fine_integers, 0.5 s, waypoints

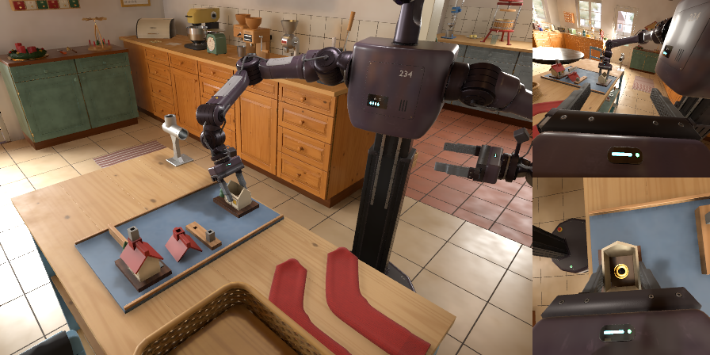R 413 -388 65, 7 49 -87, 96 -26 -7, 57. L 312 195 318, -4 -100 -7, -100 4 6, 110. Base. Camera 1241 212 712, -75 -44 -50, -51 86 1
41261,-38779,6494,-21777,-16410,-5152,5709,31247,19532,31775,12625,-12347,10969,11000,0,0,0

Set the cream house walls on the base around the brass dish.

40917,-38984,5894,-21570,-16577,-6265,4720,31259,19607,31761,12617,-12351,10979,11000,5,34,-7
